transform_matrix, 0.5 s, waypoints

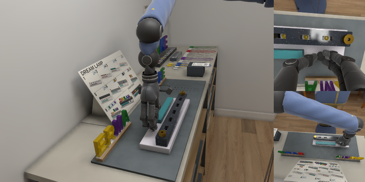R 629 130 932, -1 5 -100, 2 100 5, 12, tips 0 -17 175, 15 18 177, -15 18 177. Base. Camera 373 836 1392, 37 -84 -39, -92 -37 -9
matrix: -1.000 0.024 -0.014 0.629 0.023 0.999 0.048 0.130 0.015 0.048 -0.999 0.932; gripper: 0.012; thumb: 0.000 -0.017 0.175; index: 0.015 0.018 0.177; middle: -0.015 0.018 0.177
base: 0.000 0.000 0.000

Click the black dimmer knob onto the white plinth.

matrix: -1.000 0.023 -0.013 0.630 0.023 0.999 0.049 0.131 0.014 0.048 -0.999 0.923; gripper: 0.000; thumb: 0.000 0.006 0.164; index: 0.015 -0.003 0.169; middle: -0.015 -0.002 0.169
